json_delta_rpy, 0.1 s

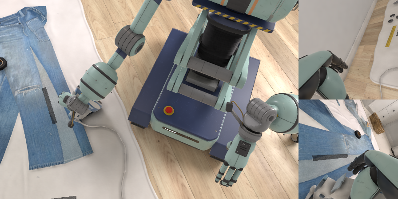R 406 -500 163, -35 8 -94, -12 -99 -4, 88, tips 15 -5 124, 21 98 126, 4 98 125, -12 99 122. L 510 152 474, 0 0 -100, -100 0 0, 96, tips 15 12 123, 21 -106 124, 4 -106 125, -13 -107 122. Camera 886 -38 1347, -49 -12 -87, -38 92 9

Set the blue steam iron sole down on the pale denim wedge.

{"right": {"position": {"x": -1.0, "y": -0.2, "z": -1.1}}}
